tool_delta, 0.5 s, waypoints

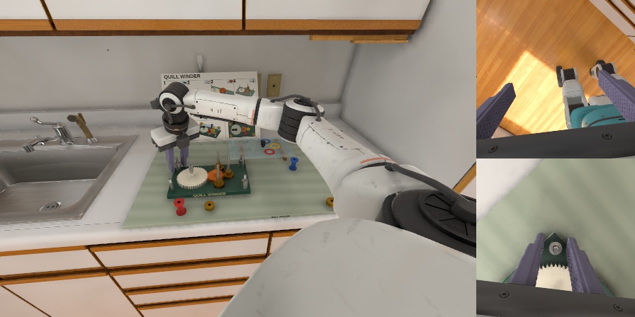R -206 398 532, -21 95 22, 73 0 69, 34. L -314 202 -83, 0 100 0, 62 0 78, 128. Base. Head -51 35. Camera 445, 0 57 82, 100 0 0

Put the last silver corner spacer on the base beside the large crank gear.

R507513453499503504500 L500500500
